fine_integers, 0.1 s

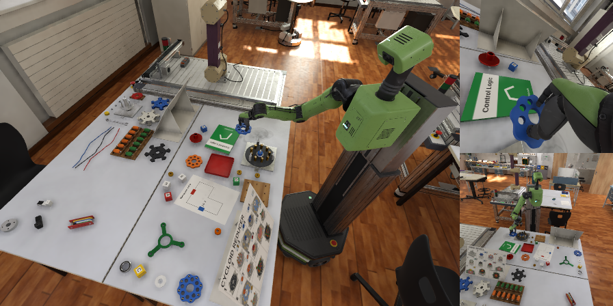R 459 -421 862, 0 0 -100, 35 -94 0, 26, tips 15 19 124, 15 75 125, 7 45 63, -10 43 56. Base. Camera 790 592 1789, -16 -65 -74, -98 21 3
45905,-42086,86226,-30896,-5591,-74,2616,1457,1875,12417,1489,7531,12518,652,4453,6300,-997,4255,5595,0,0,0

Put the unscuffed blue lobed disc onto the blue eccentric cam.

45963,-41984,85209,-30944,-5580,-59,1083,1550,3281,12149,1667,6074,12262,650,4455,6291,-993,4219,5664,-5,0,6
